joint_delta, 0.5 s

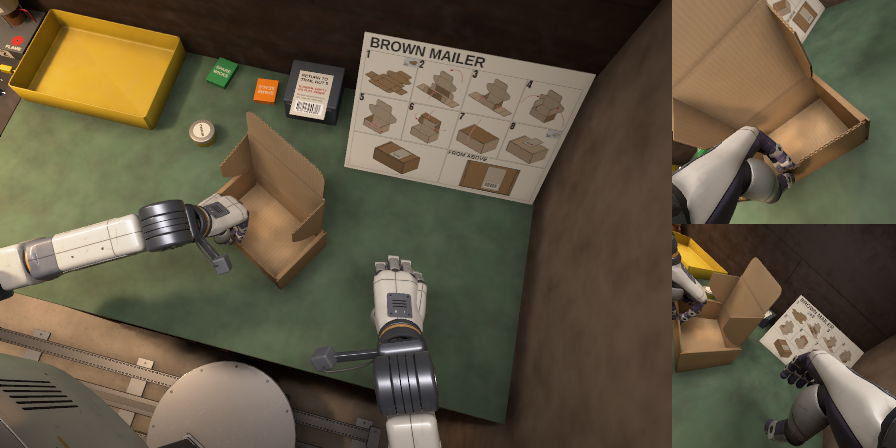R joints 15 46 -33 124 38 -58 14, 478 -150 1085, 14 10 -98, 81 57 18, 60, tips 15 9 124, 21 84 125, 4 84 125, -13 85 122, -28 87 109. L joints 0 27 -31 116 5 -77 37, 416 158 948, -14 1 -99, -99 4 14, 0, tips 15 -39 124, 24 -50 125, 8 -51 124, -10 -43 55, -22 -42 51. Torso joints 925. Base. Camera 310 -179 1871, 26 20 -94, 63 -78 1

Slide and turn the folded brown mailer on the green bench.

R501499499500498498500501t500500500i500500500m500501500r500500499 L499501501500503501499501t505466481i494519490m497512494r500501500l500500500 B500500339
